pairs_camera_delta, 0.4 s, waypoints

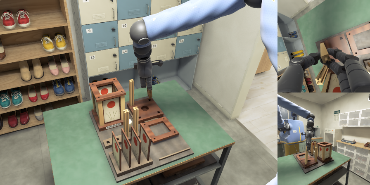R 42 -48 1203, 10 56 82, 0 83 -56, 2, tips 0 -15 177, 15 18 178, -15 0 173. Base. Camera 880, 2 -79 -61

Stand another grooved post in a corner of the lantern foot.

position x=-3 y=+10 z=+4 rotation rx=+0.1 ry=+0.0 rz=+0.1 grip=-2 thumb thumb_x=+0 thumb_y=+12 thumb_z=-5 index index_x=+0 index_y=-18 index_z=-7 middle middle_x=+0 middle_y=-1 middle_z=+0 | base forward=+0 left=+0 turn_left=+0.0
